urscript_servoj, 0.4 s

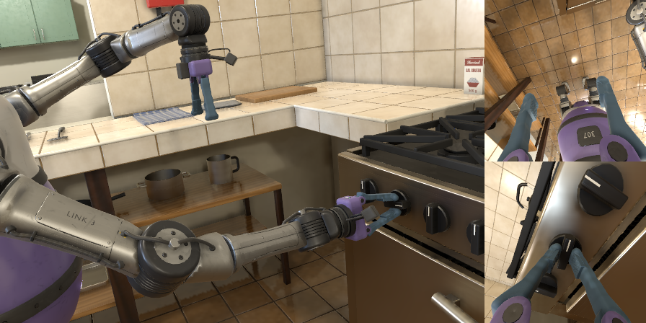R joints 52 14 -48 40 -79 -20 22, 825 -251 820, 100 0 0, 0 -22 -98, 16. L joints 113 10 -93 71 111 -98 62, 517 26 1053, 0 0 -100, 0 -100 0, 100. Torso joints 148. Camera 245 -904 1196, 34 90 -27, 91 -39 -12
servoj([0.9079, 0.2443, -0.8414, 0.6958, -1.3707, -0.3452, 0.3794]) # right
rq_move(215) # right
servoj([1.9704, 0.1731, -1.6285, 1.2441, 1.9415, -1.7072, 1.0847]) # left
rq_move(0) # left
set_torso([0.148])

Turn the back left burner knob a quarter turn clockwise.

servoj([0.9019, 0.2372, -0.8187, 0.6948, -1.4002, -0.3409, 0.6098]) # right
rq_move(254) # right
servoj([1.9705, 0.1741, -1.6284, 1.2455, 1.9415, -1.7068, 1.0851]) # left
